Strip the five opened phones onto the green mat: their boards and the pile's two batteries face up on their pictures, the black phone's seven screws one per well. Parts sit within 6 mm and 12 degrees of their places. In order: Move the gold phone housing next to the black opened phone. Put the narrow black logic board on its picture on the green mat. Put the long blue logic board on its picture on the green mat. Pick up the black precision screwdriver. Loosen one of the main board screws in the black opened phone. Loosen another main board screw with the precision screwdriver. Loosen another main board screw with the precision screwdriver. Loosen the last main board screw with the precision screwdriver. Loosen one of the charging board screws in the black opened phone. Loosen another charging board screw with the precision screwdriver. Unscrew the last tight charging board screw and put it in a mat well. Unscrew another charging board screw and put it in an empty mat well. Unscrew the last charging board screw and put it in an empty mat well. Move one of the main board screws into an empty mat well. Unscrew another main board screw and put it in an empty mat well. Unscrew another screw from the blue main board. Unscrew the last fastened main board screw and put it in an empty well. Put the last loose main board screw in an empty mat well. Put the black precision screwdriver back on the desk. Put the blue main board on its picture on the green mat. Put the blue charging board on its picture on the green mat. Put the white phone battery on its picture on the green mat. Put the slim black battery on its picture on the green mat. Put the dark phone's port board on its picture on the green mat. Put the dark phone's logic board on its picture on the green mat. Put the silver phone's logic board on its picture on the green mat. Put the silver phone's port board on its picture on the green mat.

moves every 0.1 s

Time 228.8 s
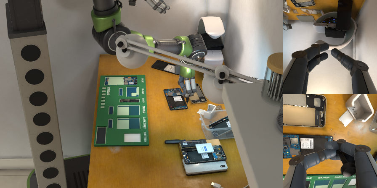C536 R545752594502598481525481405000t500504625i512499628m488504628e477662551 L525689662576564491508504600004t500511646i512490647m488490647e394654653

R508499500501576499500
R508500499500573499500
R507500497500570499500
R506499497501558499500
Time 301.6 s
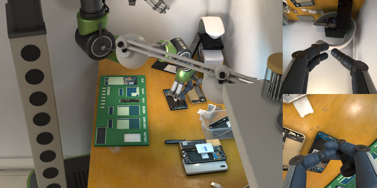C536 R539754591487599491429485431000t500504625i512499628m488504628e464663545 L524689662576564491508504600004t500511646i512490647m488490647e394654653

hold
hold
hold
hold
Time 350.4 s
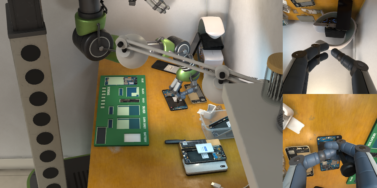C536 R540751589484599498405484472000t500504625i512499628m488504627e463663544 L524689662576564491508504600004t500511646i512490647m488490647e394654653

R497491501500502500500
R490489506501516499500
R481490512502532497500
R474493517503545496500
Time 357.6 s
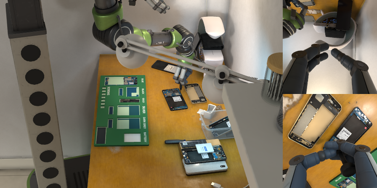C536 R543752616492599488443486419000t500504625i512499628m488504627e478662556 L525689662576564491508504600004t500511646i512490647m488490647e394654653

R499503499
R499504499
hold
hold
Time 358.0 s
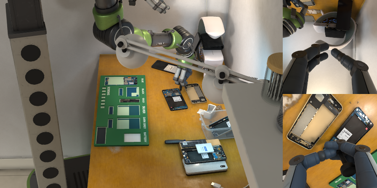C536 R543753616492599488444485419000t500504625i512499628m488504627e478661556 L524689662576564491508504600004t500511646i512490647m488490647e394654653

hold
hold
hold
R499501499
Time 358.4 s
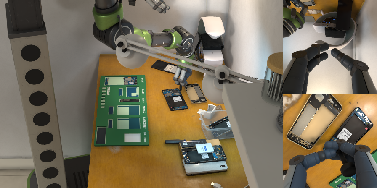C536 R543754616492599488444485419000t500504625i512499628m488504627e478661556 L524689662576564491508504600004t500511646i512490647m488490647e394654653

hold
hold
hold
hold
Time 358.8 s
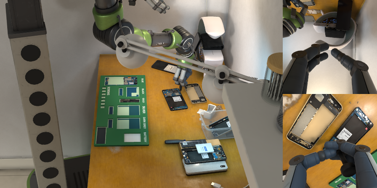C536 R543754616492599488444485419000t500504625i512499628m488504627e478661556 L524689662576564491508504600004t500511646i512490647m488490647e394654653

hold
hold
hold
hold
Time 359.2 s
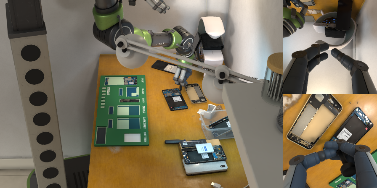C536 R543754616492599488444485419000t500504625i512499628m488504627e478661556 L524689662576564491508504600004t500511646i512490647m488490647e394654653

hold
R499501500500497500500
R497501502500480501500
R495501503500461501500
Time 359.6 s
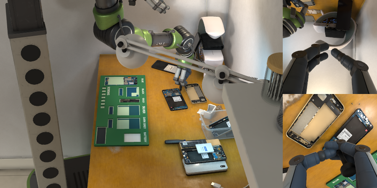C536 R543754616493599487453485413000t500504625i512499628m488504627e478661556 L524689662576564491508504600004t500511646i512490647m488490647e394654653

R492501503500444500500
R490501501501433500500
R489501500501427500500
R489501498501424501500
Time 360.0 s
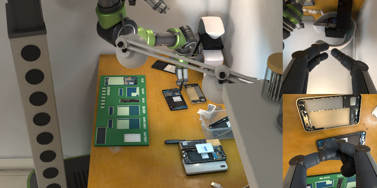C536 R540754616504599485526484405000t500504625i512499628m488504627e481661558 L524689662576564491508504600004t500511646i512490647m488490647e394654653

R489501496501423501500
R489501493501423501500
R491501491500423501500
R493501489500423501500
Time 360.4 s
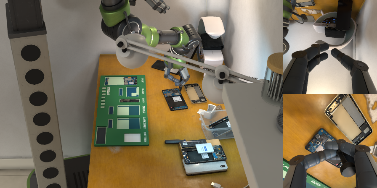C536 R538754614515599494591484461000t500504625i512499628m488504627e484660561 L524689662576564491508504600004t500511646i512490647m488490647e394654653

R496501488499423501500
R499501488499423502500
R501501487499423502500
R503501488499423501500
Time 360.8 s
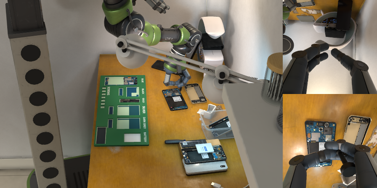C536 R538754611514599508587484546000t500504625i512499628m488504627e487659564 L524689662576564491508504600004t500511646i512490647m488490647e394654653

R505501490499423501500
R507501492498423500500
R509500494498423500500
R510501496499423500500
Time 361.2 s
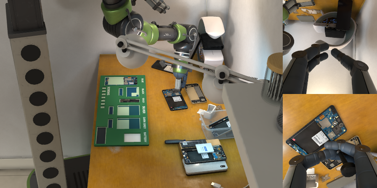C536 R540754609503599515519484597000t500504625i512499628m488504627e485659564 L524689662576564491508504600004t500511646i512490647m488490647e394654653

R510501498499423500500
R510501500499423499500
R509501503499423499500
R508501506499422499500
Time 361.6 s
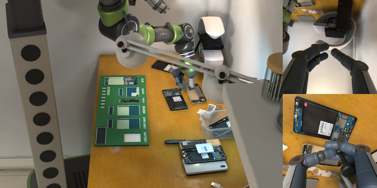C536 R544754610490599512436484575000t500504625i512499628m488504627e482660562 L524689662576564491508504600004t500511646i512490647m488490647e394654653

R506501507500422499500
R504501508500423499500
R502501509500426499500
R501501509500431498500
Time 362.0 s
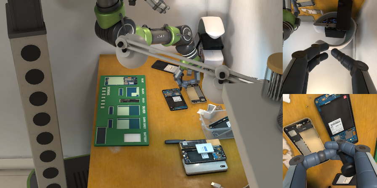C536 R545754613483599499401483498000t500504625i512499628m488504627e479661559 L524689662576564491508504600004t500511646i512490647m488490647e394654653

R499501508501438498500
R498501505501457498500
R498500501
R498499499
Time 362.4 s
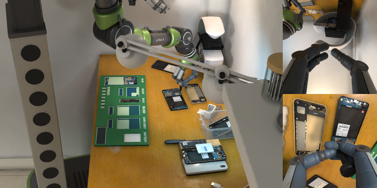C536 R545753614487599493412485454000t500504625i512499628m488504627e478661557 L524689662576564491508504600004t500511646i512490647m488490647e394654653

R499497498501498500500
R499496499
R499495499
R499496500
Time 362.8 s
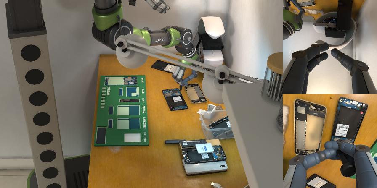C536 R544752614487599493413485453000t500504625i512499628m488504627e477662556 L525689662576564491508504600004t500511646i512490647m488490647e394654653

hold
hold
hold
R501499497500520500500
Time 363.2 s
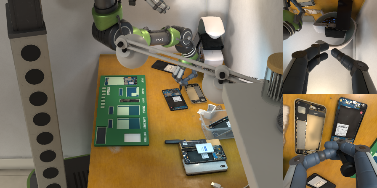C536 R544752614487599494413485454000t500504625i512499628m488504627e477662556 L524689662576564491508504600004t500511646i512490647m488490647e394654653

R501499494500540500500
R501499491500558500500
R499499490500567500500
R498499490500573499500
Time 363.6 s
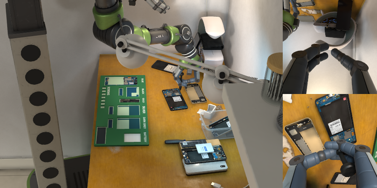C536 R544752612484599503403484516000t500504625i512499628m488504627e478661557 L524689662576564491508504600004t500511646i512490647m488490647e394654653

R496499491499576499500
R495499492499576499500
R493499494499576500500
R491499495500576500500
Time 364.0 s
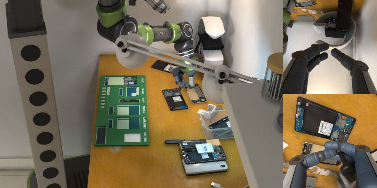C536 R543752609493599514452485586000t500504625i512499628m488504627e481660561 L524689662576564491508504600004t500511646i512490647m488490647e394654653

R490499497500576500500
R489500499499576500500
R489499501499576501500
R490499503500576501500
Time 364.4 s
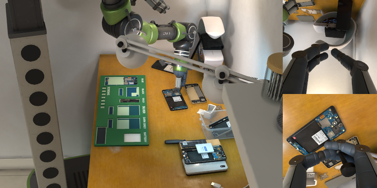C536 R540752610506599514537485592000t500504625i512499628m488504627e485659564 L524689662576564491508504600004t500511646i512490647m488490647e394654653

R491499505500576501500
R493499507500576500500
R495499508500576500500
R497499508500576500500
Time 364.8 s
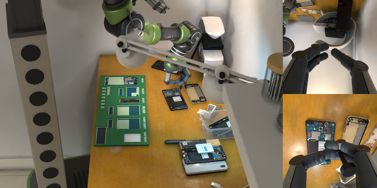C536 R538752612515599504595484529000t500504625i512499628m488504627e486659564 L524689662576564491508504600004t500511646i512490647m488490647e394654653

R499500508501576501500
R501500509501576501500
R503500508501577500500
R504499507501577500500
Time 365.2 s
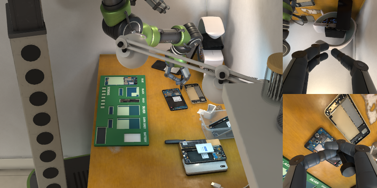C536 R539752615512599491581484444000t500504625i512499628m488504627e485659561 L524689662576564491508504600004t500511646i512490647m488490647e394654653

R505499505501576500500
R507499504501576500500
R509499502501576500500
R509499500501574499500
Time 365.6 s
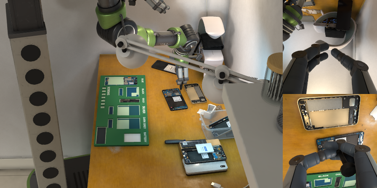C536 R541752616500599484507484401000t500504625i512499628m488504627e481661558 L524689662576564491508504600004t500511646i512490647m488490647e394654653

R508499499500570499500
R506499498501561499500
R504500499501541499500
R501501499501521499500
